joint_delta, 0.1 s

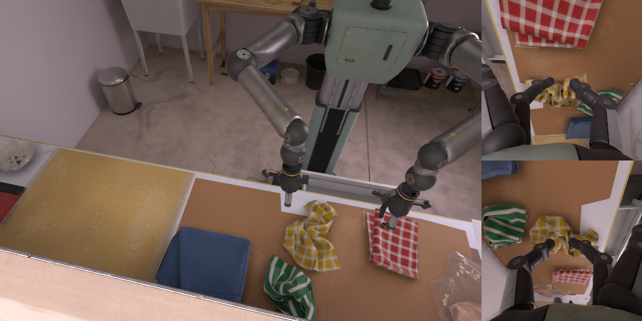R joints 93 35 -103 88 -72 2 -37, 599 -186 1049, 8 9 -99, -100 -1 -8, 21, tips 0 -20 145, 23 102 129, 0 18 146, -23 102 129. L joints 102 25 -121 88 -58 10 -25, 604 139 1043, 9 -8 -99, 100 3 9, 24, tips 0 22 145, 23 -103 129, 0 -20 147, -23 -103 129. Torso joints 893. Base. Camera 1165 -237 1979, -59 -13 -79, -22 98 1

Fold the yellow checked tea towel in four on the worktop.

R501496500501498499504499t500500500i500500500m500500500 L500505499503502499498499t500500500i500500500m500499500r500500501 B501462501
